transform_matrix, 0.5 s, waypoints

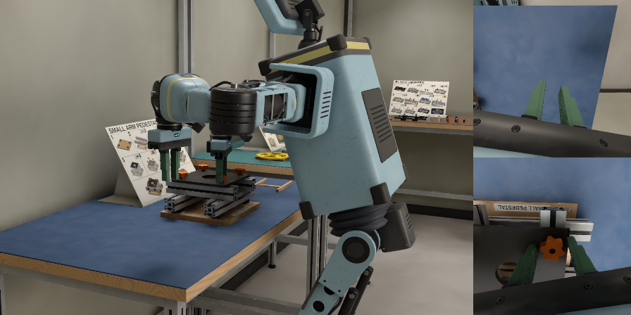R 328 64 140, 0 0 -100, -26 97 0, 46. L 302 414 212, 0 0 -100, 23 97 0, 22. Base. Camera -474 1698 525, 41 -89 -17, -91 -42 1
right matrix: -0.966 -0.259 0.004 0.328 -0.259 0.966 0.004 0.064 -0.005 0.003 -1.000 0.140; gripper: 0.046
left matrix: -0.973 0.233 -0.002 0.302 0.233 0.973 0.000 0.414 0.002 -0.001 -1.000 0.212; gripper: 0.022
base: 0.000 0.000 0.000

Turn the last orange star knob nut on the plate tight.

right matrix: -0.275 -0.961 0.001 0.328 -0.961 0.275 0.003 0.064 -0.004 0.000 -1.000 0.140; gripper: 0.006
left matrix: -0.976 0.219 -0.003 0.302 0.219 0.976 0.002 0.415 0.003 0.001 -1.000 0.213
